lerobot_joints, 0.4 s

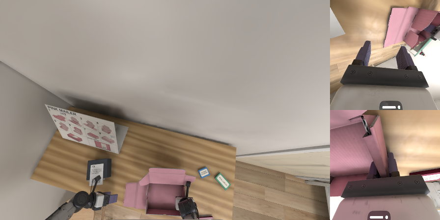R joints -45 -6 -15 93 -19 -51 21, 14 -106 26, 0 0 -100, -5 -100 0, 18. L joints -38 46 -26 89 93 -37 -31, 37 305 68, -4 -64 -76, -4 -76 65, 65. Torso joints 734. Base. Head 0 69. Camera 216 0 977, 36 0 -93, 0 -100 0
{"right_j1.pos": -45.3, "right_j2.pos": -5.8, "right_j3.pos": -14.5, "right_j4.pos": 92.8, "right_j5.pos": -18.6, "right_j6.pos": -50.5, "right_j7.pos": 21.3, "right_grip.pos": 20, "left_j1.pos": -38.2, "left_j2.pos": 45.6, "left_j3.pos": -26.4, "left_j4.pos": 89.2, "left_j5.pos": 93.3, "left_j6.pos": -37.2, "left_j7.pos": -31.2, "left_grip.pos": 69, "t1.pos": 733.6, "forward.pos": 0.0, "left.pos": 0.0, "turn_left.pos": 0.0, "pan.pos": 0.0, "tilt.pos": 68.8}

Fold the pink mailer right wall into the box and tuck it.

{"right_j1.pos": -45.6, "right_j2.pos": -5.6, "right_j3.pos": -14.5, "right_j4.pos": 93.4, "right_j5.pos": -18.4, "right_j6.pos": -50.8, "right_j7.pos": 21.1, "right_grip.pos": 7, "left_j1.pos": -38.2, "left_j2.pos": 45.6, "left_j3.pos": -26.4, "left_j4.pos": 89.2, "left_j5.pos": 93.4, "left_j6.pos": -37.3, "left_j7.pos": -31.2, "left_grip.pos": 69, "t1.pos": 733.6, "forward.pos": 0.0, "left.pos": -0.1, "turn_left.pos": 0.0, "pan.pos": -0.1, "tilt.pos": 68.8}
